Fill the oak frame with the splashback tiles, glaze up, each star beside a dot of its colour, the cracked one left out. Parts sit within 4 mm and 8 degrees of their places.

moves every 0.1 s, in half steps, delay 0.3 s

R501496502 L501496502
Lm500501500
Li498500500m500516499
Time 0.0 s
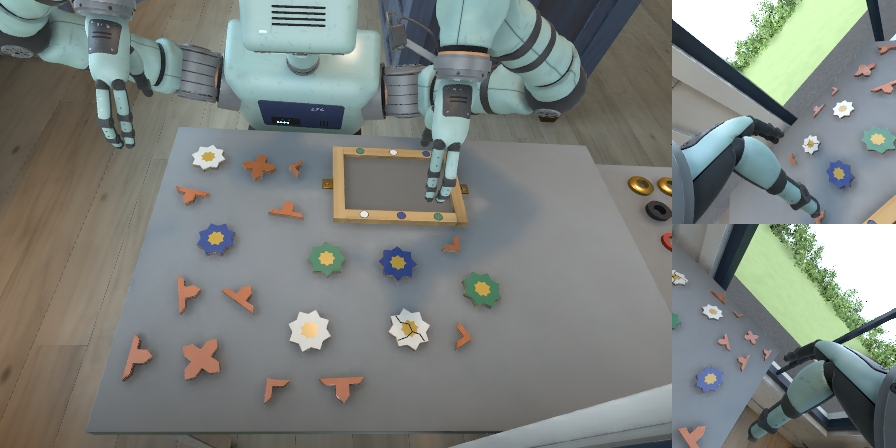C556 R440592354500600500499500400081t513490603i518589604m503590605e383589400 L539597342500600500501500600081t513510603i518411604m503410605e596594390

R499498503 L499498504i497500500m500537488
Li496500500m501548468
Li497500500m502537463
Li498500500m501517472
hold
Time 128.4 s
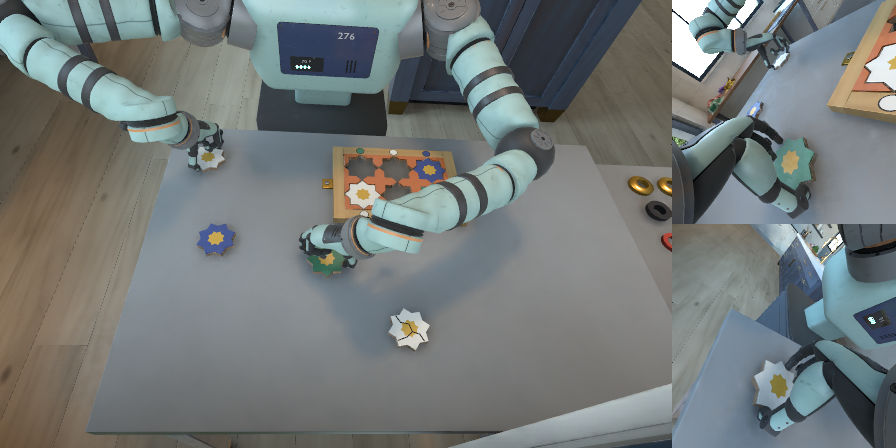C556 R444652393500600499548500588037t513504602i513571600m506537557e374592406 L506653336500600501595500467041t513497598i513425599m505463562e586613368

R501486504t501500497i500505499 Lt500497502i500504501
R503492501t500506500i500498500m500500503 L503496503t500497503i500504502m500500498
R503494501t500499497i500502499m500500502 Lt500497502i500504501
Rt500503500i500497500m500500501 Lt501496498i501505497m500500497
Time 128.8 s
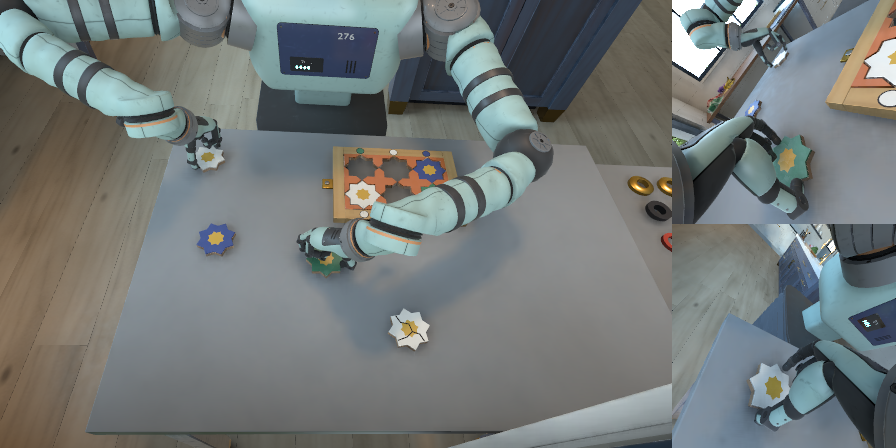C556 R444649393500600500548500588041t513502604i513574602m506536559e374591407 L506653336500600500594500467033t513492592i513430592m505463562e586613368

R501494502t500508499i500492499m500500498
Rt500498499i500502500m499500500
R503494501t500496497i500505499m500500501
Lt500495499
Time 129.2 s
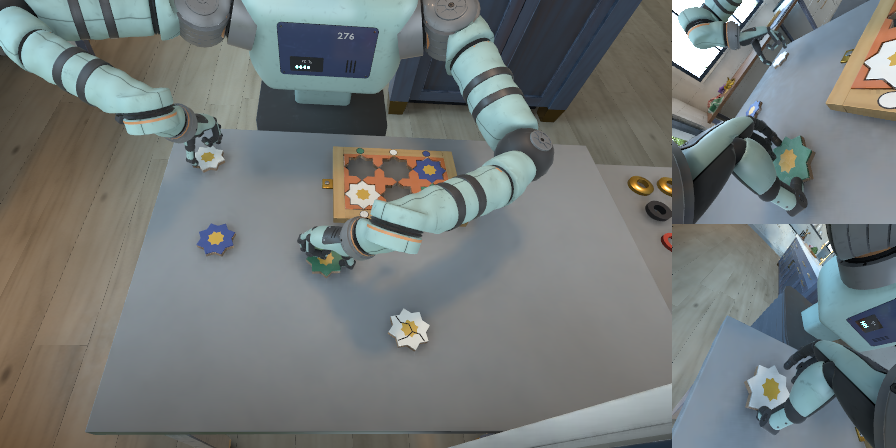C556 R444648393501600500548500588038t513504602i513574601m506536562e374590407 L506653336500600500595500467032t513492593i513430593m505463560e586613368

Rt499497498 Lt500494499i501505499m500500499
Rt499499499 Lt500493499i501506499
Lt499492499i501507499m500500498
Rt500499500
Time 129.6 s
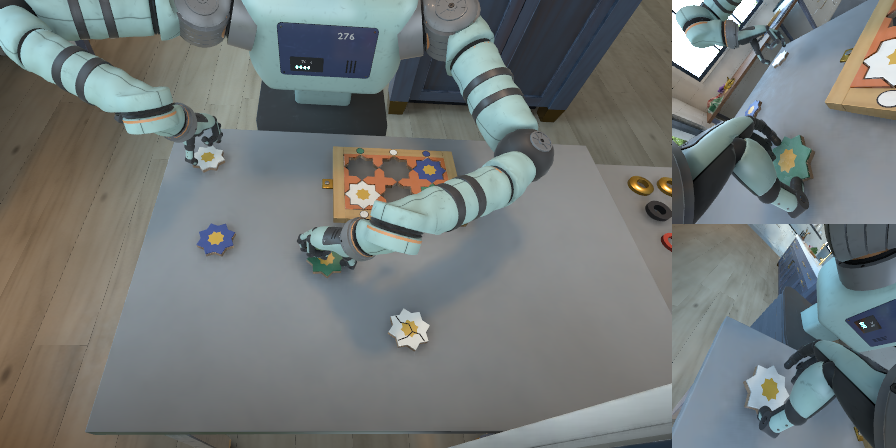C556 R444648393500600500548500588041t513503600i513576601m505536563e374590407 L506653336500600500595500467033t513492592i513430592m505463559e586613368

R501496502 L501494502t500491499i501508498m500500498
R501490502 L501482502t500490499i501509498m500500498
R503482501 L501468504i501510498m500500498
R503474497500504500500 L503456510500504500500t500489499i501511498m500500498
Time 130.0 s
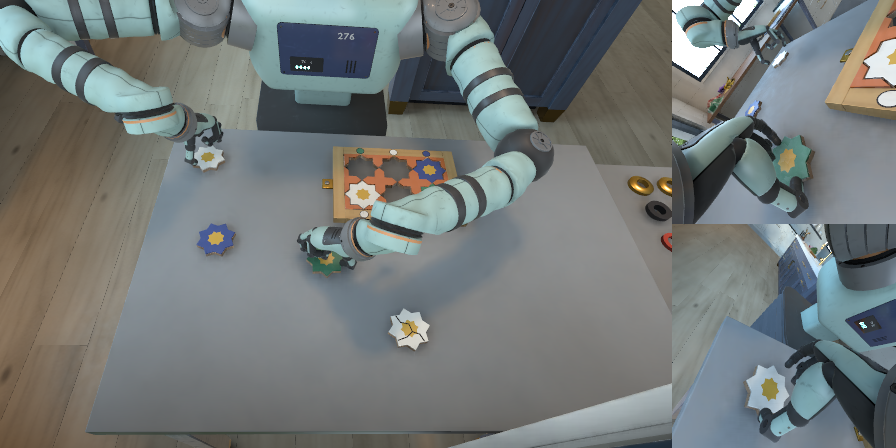C556 R444648393501600500548500588042t512502599i513577600m506536563e374590407 L506653336500600500595500467033t513492592i513430592m505463557e586613368

R506470486500510500500 L507448521500508500500e508466498
R512476460500524500500 L516456549500520500500
R521484434500540500500e508502479 L525472578500534500500t501489498m500499498
R525492410500556500500e514508470 L533488603500546500500
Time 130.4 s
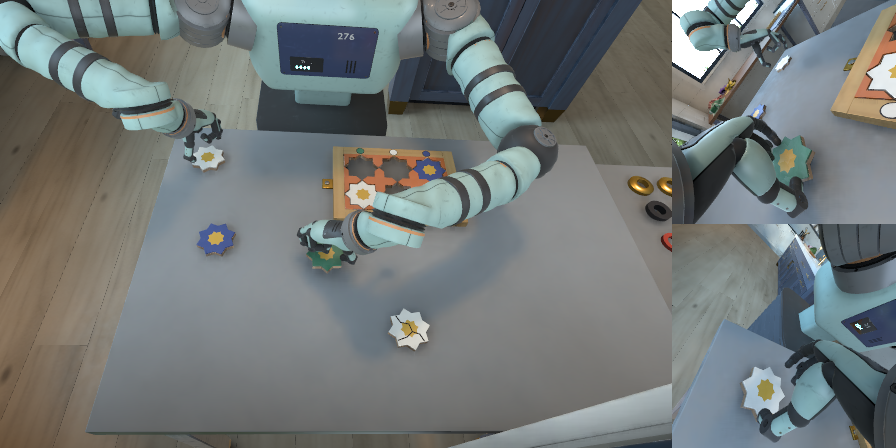C556 R445645393501600500549500587043t513501599i513577600m506536563e374589407 L506648337500600500594500466032t513492593i513430592m505463555e587610368

R531496393500566500500e514514466 L538496618502554499500
R532498391500568500500 L541500626502558499500
R531500393498566501500 L537500622502556499500
R527506403498562501500 L534506611502550499500
